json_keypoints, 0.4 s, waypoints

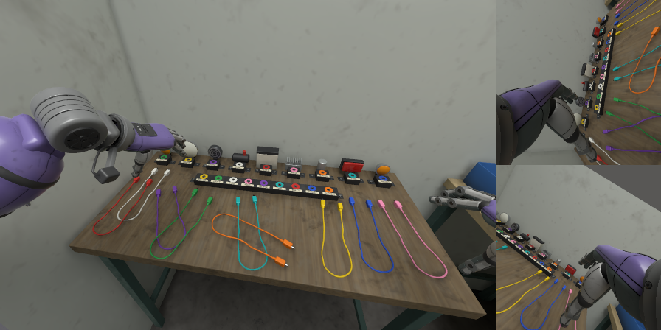R 507 -221 204, 44 23 -87, 79 36 50, 96, tips 15 -12 123, 21 106 124, 4 106 125, -13 107 122. L 461 383 223, 27 40 -87, -90 44 -7, 96, tips 15 12 123, 21 -106 124, 4 -106 125, -13 -107 122. Base. Head 22 37. Camera 166 32 517, 74 30 -60, 38 -93 0
{"right": {"points": [453.6, -248.6, 308.1, 460.9, -241.9, 175.1, 552.6, -200.6, 232.8], "thumb": [15.0, -12.1, 123.0], "index": [21.1, 105.7, 124.2], "middle": [4.0, 106.4, 125.3], "ring": [-12.5, 106.8, 121.6]}, "left": {"points": [428.4, 334.4, 328.1, 408.6, 408.3, 219.0, 512.5, 357.4, 227.3], "thumb": [15.1, 12.0, 123.1], "index": [21.1, -105.7, 124.2], "middle": [4.0, -106.2, 125.3], "ring": [-12.5, -106.9, 121.5]}, "base": [0.0, 0.0, 0.000], "head": [0.387, 0.647]}

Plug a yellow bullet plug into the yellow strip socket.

{"right": {"points": [457.7, -248.1, 307.5, 464.2, -241.5, 174.5, 556.3, -200.2, 231.7], "thumb": [14.9, -12.0, 123.1], "index": [21.1, 105.6, 124.3], "middle": [3.9, 106.3, 125.3], "ring": [-12.6, 106.7, 121.6]}, "left": {"points": [432.4, 335.0, 327.0, 412.0, 408.7, 217.8, 516.0, 357.8, 225.7]}, "base": [98.3, 1.1, 0.164]}
